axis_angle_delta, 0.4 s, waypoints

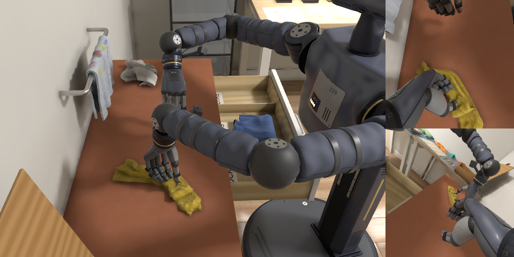R 467 -235 842, 2 14 -99, 13 98 14, 36, tips 15 21 124, 21 72 125, 4 72 125, -12 73 121, -28 75 109. L 542 -15 785, -18 41 -90, -36 82 45, 27, tips 15 -26 124, 21 -68 125, 4 -68 125, -12 -68 121, -28 -70 110. Base. Camera 671 697 1550, -20 -75 -63, -97 25 0

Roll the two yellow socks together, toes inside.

right position: 0.0 0.0 0.0; thumb: 0.0 0.0 0.0; index: 0.0 0.0 0.0; middle: 0.0 0.1 0.0; ring: 0.0 -0.1 0.0; little: 0.0 0.0 0.0
left position: 0.1 -0.3 0.0; rotation: -0.97 -0.25 -0.03 1.7; gripper: 3.3; thumb: 0.0 0.5 0.0; index: 0.0 -0.6 0.0; middle: 0.0 -0.6 0.0; ring: 0.0 -0.6 0.0; little: 0.0 -0.6 -0.1
